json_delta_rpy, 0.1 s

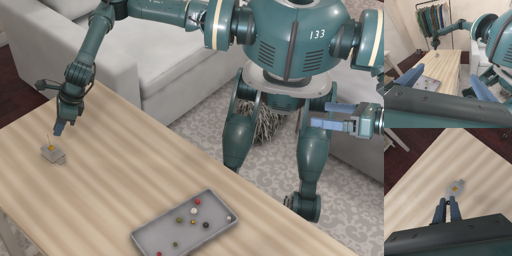R 397 -619 126, 20 -39 -90, -89 -45 0, 10. L 377 102 335, -20 -95 -24, -90 28 -33, 110. Base. Camera 1274 7 1119, -69 -18 -70, -25 97 0

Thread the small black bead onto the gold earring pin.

{"right": {"position": {"x": -2.8, "y": -7.8, "z": -3.3}, "grip": 0.07}}
